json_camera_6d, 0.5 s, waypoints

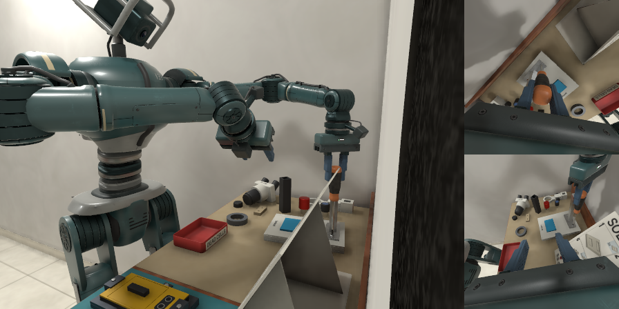R 60 2 661, 35 44 83, 91 5 -40, 54. L 288 61 781, 1 98 18, -99 3 -10, 29. Base. Camera 418, -2 -98 -18
{"right": {"position": [0.060, 0.002, 0.661], "rotation": [0.214, -0.899, 0.382, 0.914, 0.046, -0.404], "gripper": 0.054}, "left": {"position": [0.288, 0.061, 0.781], "rotation": [0.108, 0.180, -0.978, -0.994, 0.033, -0.104], "gripper": 0.029}, "base": [0.000, 0.000, 0.000]}

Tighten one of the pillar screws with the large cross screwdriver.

{"right": {"position": [0.060, 0.002, 0.661], "rotation": [0.214, -0.899, 0.382, 0.914, 0.046, -0.404], "gripper": 0.054}, "left": {"position": [0.289, 0.060, 0.780], "rotation": [0.921, 0.056, -0.386, -0.390, 0.172, -0.905], "gripper": 0.001}, "base": [0.000, 0.000, 0.000]}
